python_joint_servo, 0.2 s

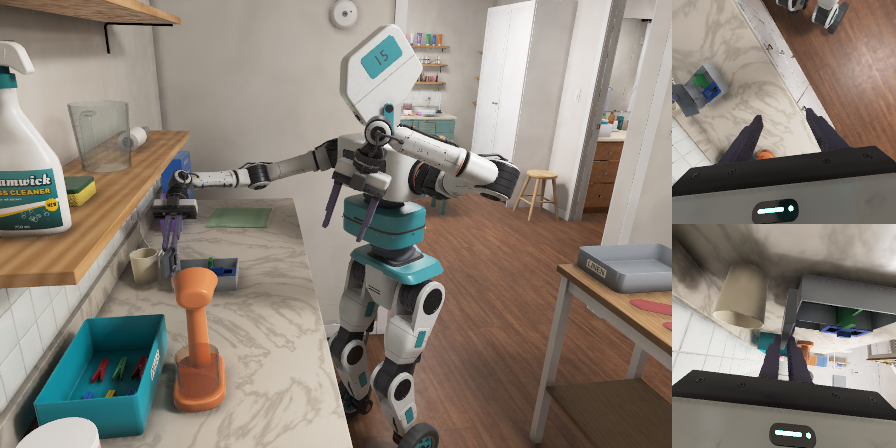R joints 68 34 -50 49 -74 63 -60, 717 -204 111, 46 71 -54, -84 54 0, 13. L joints 122 63 -94 104 113 -93 80, 444 264 249, 17 -24 -96, -54 79 -29, 80. Torso joints 382. Base. Camera 1162 1110 666, -60 -73 -34, -78 63 2
right.servo_j([1.193, 0.601, -0.876, 0.861, -1.294, 1.096, -1.042])
right.gripper.move(0.013)
left.servo_j([2.126, 1.098, -1.646, 1.817, 1.980, -1.617, 1.389])
left.gripper.move(0.080)
torso.move(0.382)
base.move(0.000, 0.000, 0.000)

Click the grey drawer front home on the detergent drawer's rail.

right.servo_j([1.191, 0.594, -0.875, 0.848, -1.291, 1.099, -1.055])
right.gripper.move(0.000)
